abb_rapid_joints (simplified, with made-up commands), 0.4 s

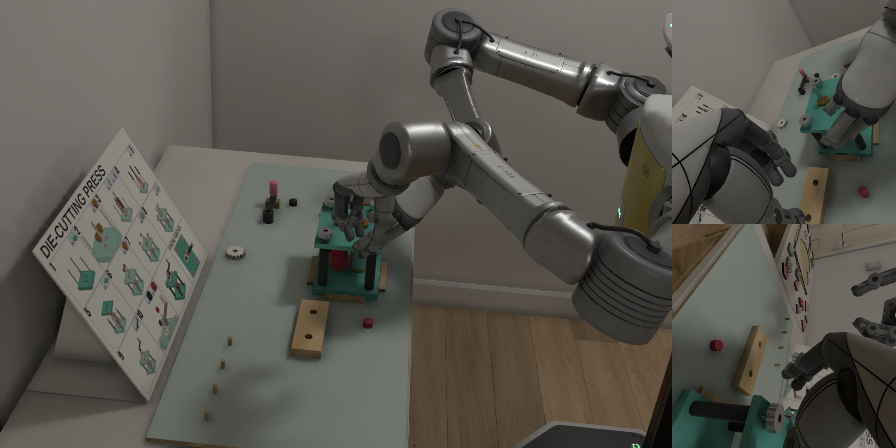R joints 97 38 -94 128 30 -70 47, 578 76 142, 64 -22 -74, 34 94 2, 99, tips 9 -9 133, 24 109 136, 6 103 136, -11 43 71. L joints 88 83 -67 120 104 -57 10, 594 237 232, 0 0 -100, -65 76 0, 31, tips 15 -27 134, 26 -74 135, 7 -74 135, -11 -43 71. Torso joints 586. Base. Camera 562 1414 958, 6 -86 -51, -99 -10 5
T_ROB_R: MoveAbsJ [97.4,37.7,-93.7,128.0,30.4,-69.5,46.6], v10, fine, tool0;
T_ROB_R: g_MoveTo 98.8;
T_ROB_R: Set_thumb [8.9,-9.1,133.3];
T_ROB_R: Set_index [23.9,108.7,136.0];
T_ROB_R: Set_middle [6.1,103.2,136.1];
T_ROB_R: Set_ring [-10.6,43.5,70.9];
T_ROB_L: MoveAbsJ [87.6,83.1,-67.0,120.2,103.5,-57.4,9.7], v10, fine, tool0;
T_ROB_L: g_MoveTo 30.7;
T_ROB_L: Set_thumb [14.7,-27.1,134.1];
T_ROB_L: Set_index [25.9,-73.6,135.2];
T_ROB_L: Set_middle [7.0,-74.2,135.5];
T_ROB_L: Set_ring [-10.7,-43.3,71.2];
Set_torso [586.4];
Set_base [0.0,0.0,0.0];

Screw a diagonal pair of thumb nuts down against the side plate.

T_ROB_R: MoveAbsJ [97.8,39.4,-92.5,127.9,33.2,-67.8,45.9], v30, fine, tool0;
T_ROB_R: g_MoveTo 94.8;
T_ROB_R: Set_thumb [9.8,-3.9,133.1];
T_ROB_R: Set_index [25.9,107.5,135.3];
T_ROB_R: Set_middle [6.7,100.8,135.0];
T_ROB_R: Set_ring [-10.6,43.5,70.2];
T_ROB_L: MoveAbsJ [87.7,82.4,-67.4,121.3,101.3,-57.0,13.2], v20, fine, tool0;
T_ROB_L: g_MoveTo 29.7;
T_ROB_L: Set_thumb [14.7,-28.1,134.1];
T_ROB_L: Set_middle [7.0,-74.6,135.5];
T_ROB_L: Set_ring [-10.7,-43.3,71.3];
